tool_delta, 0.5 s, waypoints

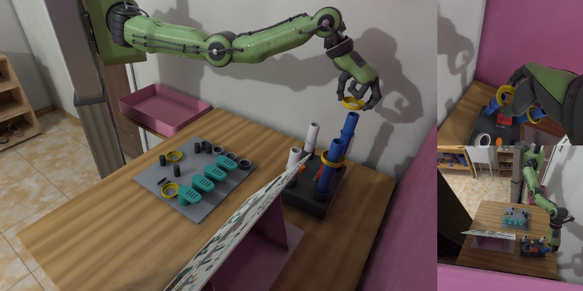R 369 359 664, 10 99 7, 72 -2 -69, 52, tips 16 12 124, 24 79 125, 7 79 125, -10 43 55. Base. Camera 662, 0 61 79, 100 0 0

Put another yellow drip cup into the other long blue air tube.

R506510520498503500485t501514498i499492499m500494499r500500500 B500500500
